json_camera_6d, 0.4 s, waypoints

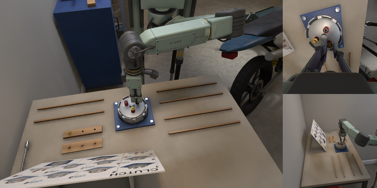R -19 10 719, 4 64 77, 5 -77 63, 17. Base. Camera 661, -4 -64 -77
{"arm": {"position": [-0.019, 0.010, 0.719], "rotation": [-0.998, -0.016, 0.062, 0.052, -0.771, 0.635], "gripper": 0.017}, "base": [0.000, 0.000, 0.000]}

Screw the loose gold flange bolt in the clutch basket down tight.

{"arm": {"position": [-0.019, 0.012, 0.720], "rotation": [-0.999, 0.036, 0.019, -0.016, -0.771, 0.637], "gripper": 0.000}, "base": [-0.001, 0.000, 0.000]}
